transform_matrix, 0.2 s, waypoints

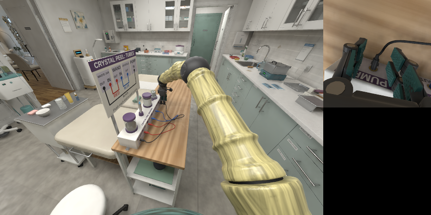R 1024 -190 71, 12 -7 -99, -90 42 -14, 50. Base. Camera 138 -15 623, 81 -14 -57, -17 -99 0
matrix: -0.423 -0.898 0.123 1.024 -0.906 0.417 -0.067 -0.190 0.009 -0.140 -0.990 0.071; gripper: 0.050
base: 0.000 0.000 0.000

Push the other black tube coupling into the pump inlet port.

matrix: -0.423 -0.898 0.125 1.017 -0.906 0.418 -0.066 -0.204 0.007 -0.141 -0.990 0.113
